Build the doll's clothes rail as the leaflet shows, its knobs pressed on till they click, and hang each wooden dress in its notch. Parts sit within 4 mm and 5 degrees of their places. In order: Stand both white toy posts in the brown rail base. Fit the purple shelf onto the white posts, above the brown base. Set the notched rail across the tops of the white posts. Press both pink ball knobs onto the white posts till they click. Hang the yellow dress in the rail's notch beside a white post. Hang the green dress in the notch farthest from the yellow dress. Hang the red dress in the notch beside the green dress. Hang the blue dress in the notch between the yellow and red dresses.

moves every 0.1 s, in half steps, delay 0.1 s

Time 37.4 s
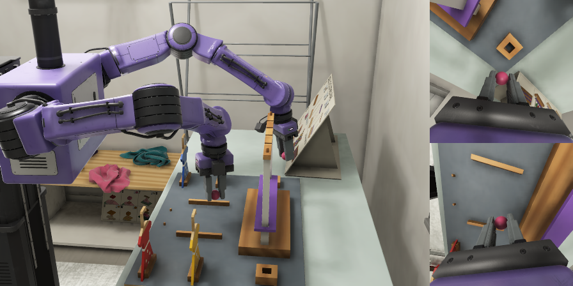C522 R497658547501600500597499526027e469573474 L553654611516598507456501590027e472564627

R502372426499524502500 L426372491498448503500e438384509
R508374424499524502500 L429372483499446504500e438394499
R514374422500524500500 L434372477499444504500e440406488
R521374423500524500500 L440372467499444504500e443414473
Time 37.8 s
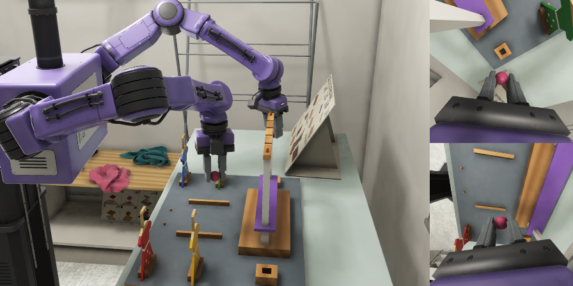C522 R498640537500600500599500515027e464564466 L544637609513599509437501577027e465551628

R530376424499524502500 L450372456501444503500e447424461
R541378426499524502500 L459372446502446501500
R553382429499524502500 L471374436502446501500
R568390435500524500500 L482380427502446501500
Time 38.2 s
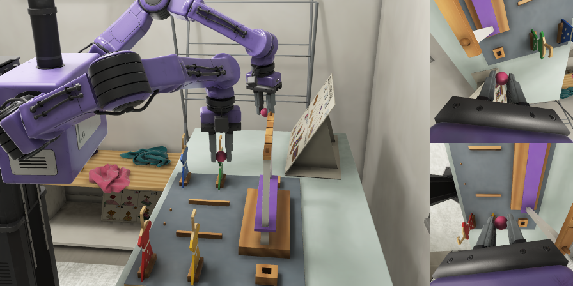C522 R502621526500600500600500503027e457556458 L536618603509599513417500556027e457539624

R584398441500524500500 L496386417502446501500
R596416452500522500500 L508408414502450501500
R604438462500520500500 L516438416503458499500
R599468475 L518482430501466498500
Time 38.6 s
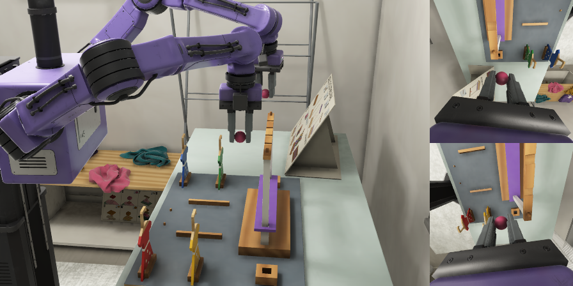C522 R517605517499600500599501489027e455551460 L536600590504599516404499529027e455535608

R584498487498508499500 L518524449501470498500e525528456
R561524496 L513552467501476498500
R536540500 L507564483
R517542500 L502554494
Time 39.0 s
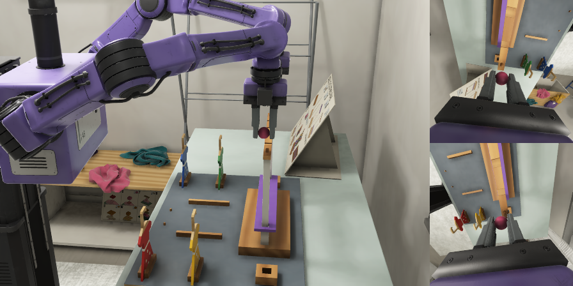C522 R527605515499600500599501486027e458552466 L538603583503598517401500516027e458538603

R506530499 L499536497
L498518499
hold
hold
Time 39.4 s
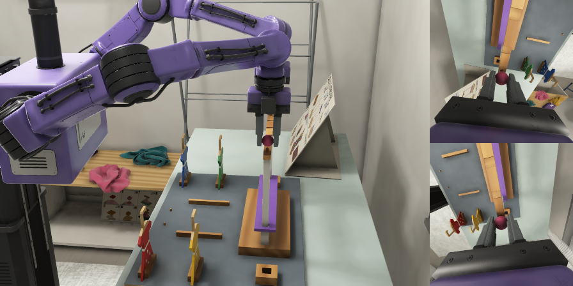C522 R529609515500600500599500486027e460555467 L538608583503598518401500514027e460540602

hold
hold
R500510500 L499510502
R500518500 L501516503
R500524500 L499522504
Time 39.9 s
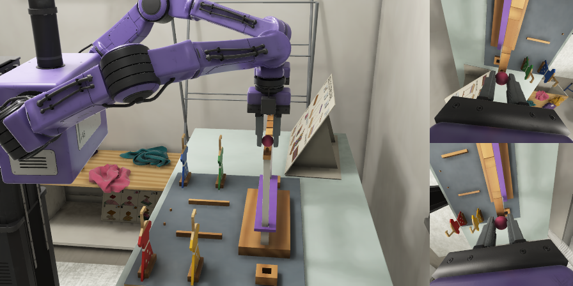C522 R529609515500600500599500486027e460555467 L538609583503598518401500514027e460540602

R500524500 L501526503
R500518500 L499526502
L500526500
L500524500
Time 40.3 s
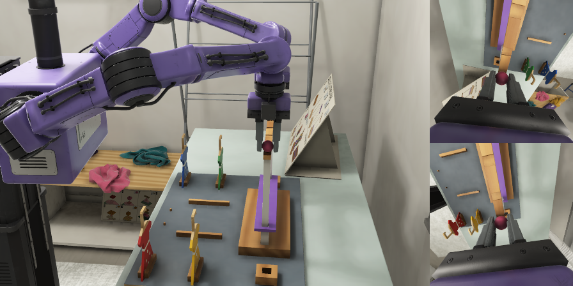C522 R529612515500600500599500486027e461556466 L538612583503598518401500514027e460541602

L500526500
R502504501 L502528501
hold
hold
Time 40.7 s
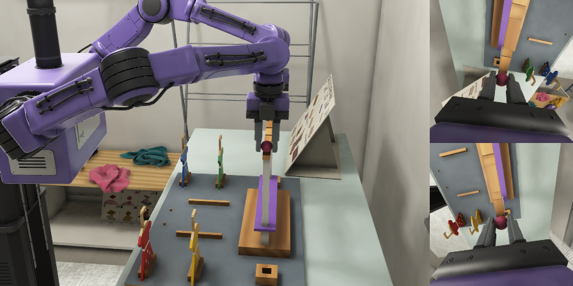C522 R528612515500600500599500486027e461556466 L538613583503598518401501515026e460541602

hold
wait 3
R506506502
hold
R506506502
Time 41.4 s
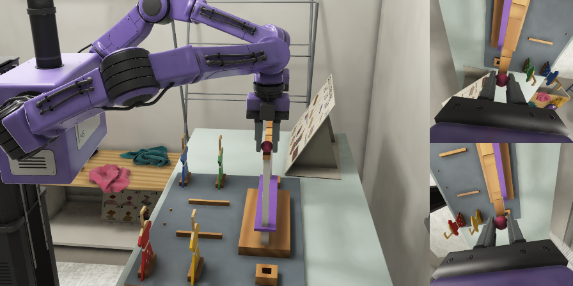C522 R528612515500600500599500486027e461556466 L538613583504598518401501515025e460541602

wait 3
R504510501 L501510503
R504518501 L499504502
R504524501 L499502502
R504528501
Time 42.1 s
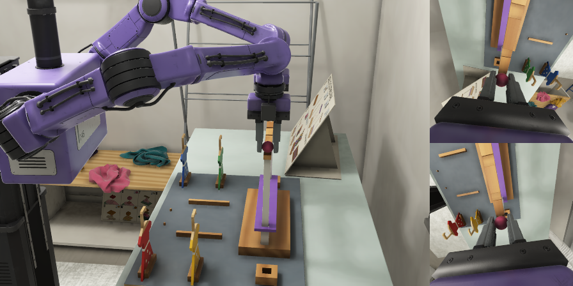C522 R529613515500600500599500486027e461557467 L538613583503598517401501515025e460541602

R503530499
hold
hold
hold
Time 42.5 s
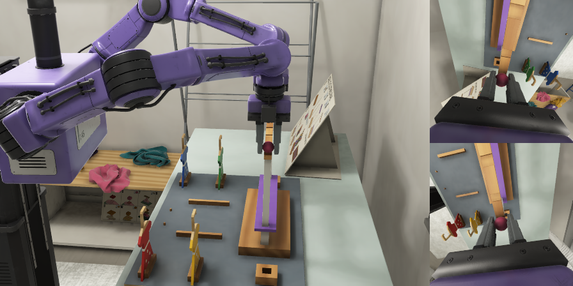C522 R529614515501600500599499486027e461557466 L538613583504598517401501515025e460541602

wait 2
R499512497
R499506497
R499500497 L503498499
R498496499 L500494500
L500494500
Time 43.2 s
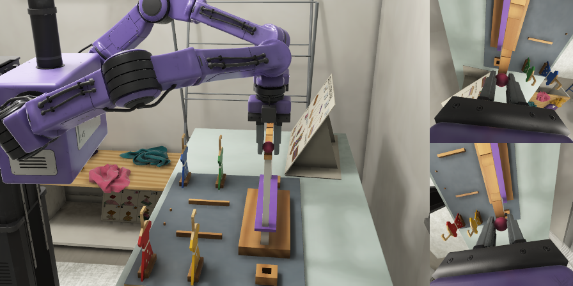C522 R529614515500600500599500486027e461557466 L538613583503598518401500515025e460541602

hold
hold
hold
hold
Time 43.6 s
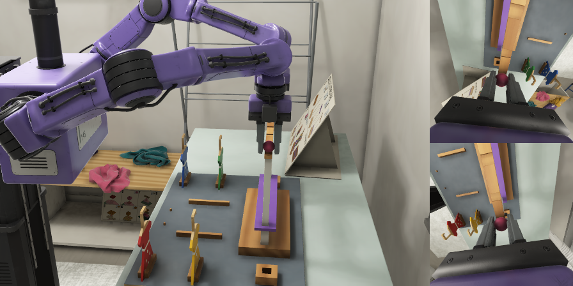C522 R529613515500600500599500486027e461557466 L538613583503598517401500515025e460541602

hold
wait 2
R494500498
R492498497
hold
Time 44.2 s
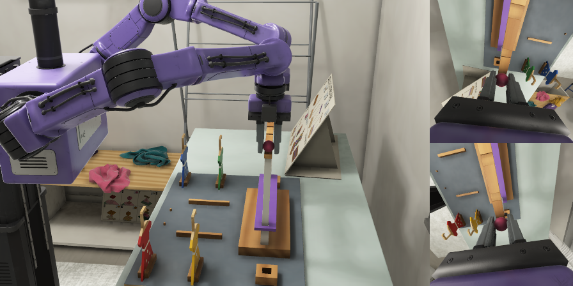C522 R529613515500600500599500486027e461557466 L539613583502598517401500515025e460541602

hold
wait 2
R497506501 L497502501
R496510499 L497508501
R496512499
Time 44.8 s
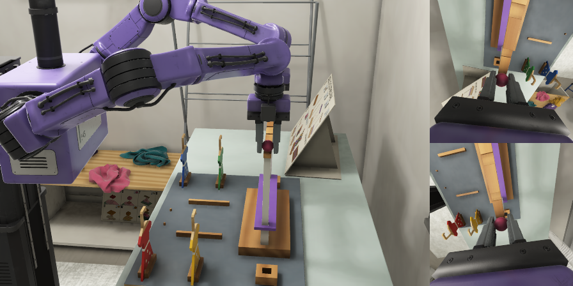C522 R529613515500600500599499486027e461557466 L539613583502598518401500515025e460541602

R496508499502500501517 L498506499500500500519
hold
hold
L500504500
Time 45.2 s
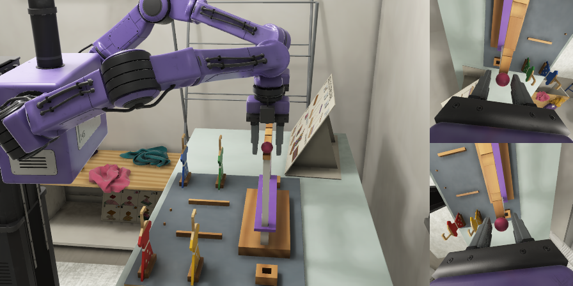C522 R528614515500600500599500486044e461557465 L538613583503598518401500515044e460541602

hold
hold
R499498502 L499498502
R500480500 L499482502
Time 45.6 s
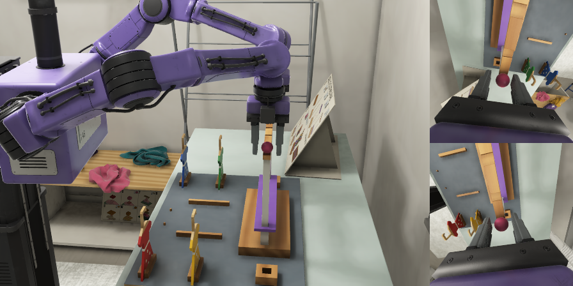C522 R528614515500600500599500486044e461557465 L538614583502598518401500515044e460541602

R498460499 L500462500
R491442496497500501500 L499448502497510501500
R478436490493500500500 L497442505497522501500e487482523
R453448477486500503500 L491446513496536502500
